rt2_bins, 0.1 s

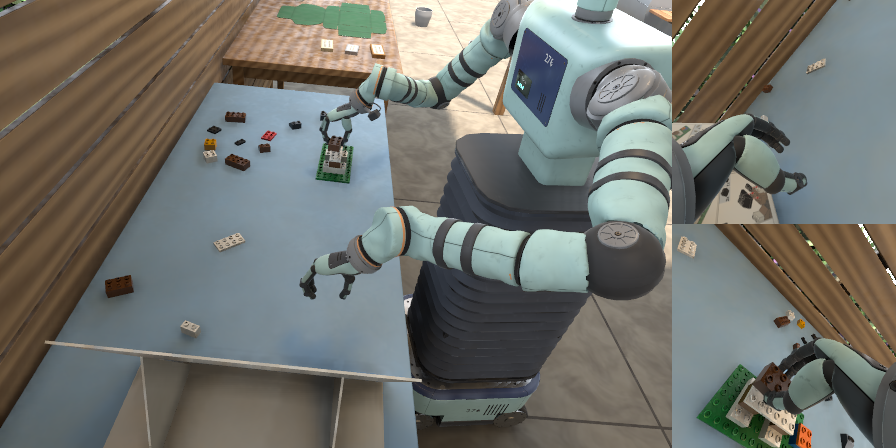R 460 -219 844, 0 0 -100, 97 -26 0, 26, tips 13 19 104, 18 57 105, 3 58 105. L 510 300 831, 0 0 -100, -99 17 0, 41, tips 12 -12 104, 18 -66 105, 3 -66 106. Base. Camera 590 831 1448, -11 -75 -65, -99 8 9

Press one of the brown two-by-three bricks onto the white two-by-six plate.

0 125 115 127 128 128 133 220 128 128 128 128 128 128 128 128 128 128 128 128 128 128 128 125 128 128 128 128 128 128 128 128 128 128 128 128
